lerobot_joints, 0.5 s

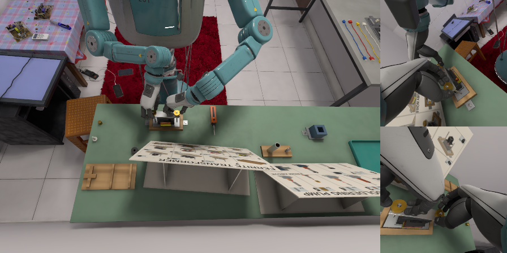R joints 45 -1 -56 89 -5 -106 78, 496 -15 904, 0 0 -100, 88 -47 0, 22, tips 14 28 125, 24 64 125, 6 65 125. L joints 65 29 -69 79 91 -65 -53, 497 80 905, 0 0 -100, 1 100 0, 21, tips 16 -28 124, 24 -65 125, 6 -64 125. Torso joints 349. Base. Camera 868 87 1558, -42 6 -90, 3 100 6
{"right_j1.pos": 44.9, "right_j2.pos": -0.8, "right_j3.pos": -56.5, "right_j4.pos": 88.7, "right_j5.pos": -5.0, "right_j6.pos": -106.0, "right_j7.pos": 77.9, "right_grip.pos": 23, "right_thumb_x.pos": 14.1, "right_thumb_y.pos": 27.5, "right_thumb_z.pos": 124.7, "right_index_x.pos": 24.3, "right_index_y.pos": 64.0, "right_index_z.pos": 124.9, "right_middle_x.pos": 5.7, "right_middle_y.pos": 65.1, "right_middle_z.pos": 124.8, "left_j1.pos": 64.6, "left_j2.pos": 28.7, "left_j3.pos": -68.7, "left_j4.pos": 78.5, "left_j5.pos": 91.3, "left_j6.pos": -64.8, "left_j7.pos": -52.6, "left_grip.pos": 22, "left_thumb_x.pos": 15.6, "left_thumb_y.pos": -28.4, "left_thumb_z.pos": 124.5, "left_index_x.pos": 24.0, "left_index_y.pos": -65.0, "left_index_z.pos": 125.3, "left_middle_x.pos": 5.9, "left_middle_y.pos": -64.5, "left_middle_z.pos": 124.5, "t1.pos": 348.9, "forward.pos": 0.0, "left.pos": 0.0, "turn_left.pos": 0.0}

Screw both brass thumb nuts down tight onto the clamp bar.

{"right_j1.pos": 47.4, "right_j2.pos": 13.5, "right_j3.pos": -58.3, "right_j4.pos": 99.8, "right_j5.pos": 16.0, "right_j6.pos": -85.0, "right_j7.pos": 48.2, "right_grip.pos": 31, "right_thumb_x.pos": 15.1, "right_thumb_y.pos": 23.7, "right_thumb_z.pos": 124.5, "right_index_x.pos": 24.3, "right_index_y.pos": 68.6, "right_index_z.pos": 124.9, "right_middle_x.pos": 6.8, "right_middle_y.pos": 69.4, "right_middle_z.pos": 124.9, "left_j1.pos": 56.7, "left_j2.pos": 34.2, "left_j3.pos": -64.5, "left_j4.pos": 99.5, "left_j5.pos": 54.9, "left_j6.pos": -59.5, "left_j7.pos": 7.2, "left_grip.pos": 30, "left_thumb_x.pos": 15.7, "left_thumb_y.pos": -25.6, "left_thumb_z.pos": 124.5, "left_index_x.pos": 23.9, "left_index_y.pos": -67.9, "left_index_z.pos": 125.3, "left_middle_x.pos": 5.9, "left_middle_y.pos": -68.4, "left_middle_z.pos": 124.5, "t1.pos": 349.8, "forward.pos": 0.0, "left.pos": 0.0, "turn_left.pos": 0.0}
